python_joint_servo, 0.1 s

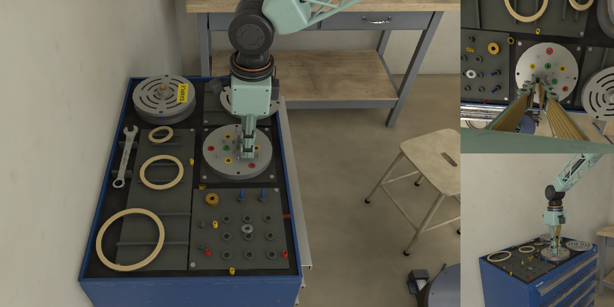R joints 12 49 77 0 55 -9, 938 -191 49, 0 0 -100, -6 -100 0, 8. Torso joints 163. Camera 991 469 763, -1 -67 -74, -100 1 0
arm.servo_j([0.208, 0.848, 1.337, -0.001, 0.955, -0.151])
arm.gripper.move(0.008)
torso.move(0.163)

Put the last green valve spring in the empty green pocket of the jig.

arm.servo_j([0.208, 0.850, 1.339, -0.001, 0.952, -0.151])
arm.gripper.move(0.023)
